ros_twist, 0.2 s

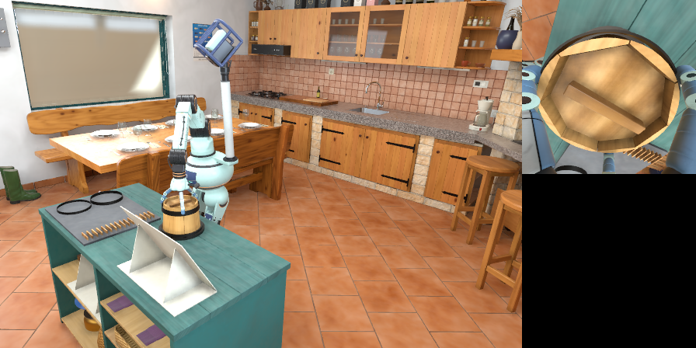R 427 415 133, 0 0 -100, 100 4 0, 142, tips 0 -97 137, 84 49 136, -84 48 136. Base. Camera 1343 1824 897, -68 -65 -34, -70 72 3

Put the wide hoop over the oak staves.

twist: {linear: {x: -0.001, y: 0.000, z: -0.016}, angular: {x: 0.00, y: 0.00, z: 0.00}}
gripper: {position: 0.142}
thumb: {thumb_x: 0.000, thumb_y: 0.000, thumb_z: 0.000}
index: {index_x: 0.000, index_y: 0.000, index_z: 0.000}
middle: {middle_x: 0.000, middle_y: 0.000, middle_z: 0.000}
cmd_vel: {linear: {x: 0.000, y: 0.000}, angular: {z: 0.00}}
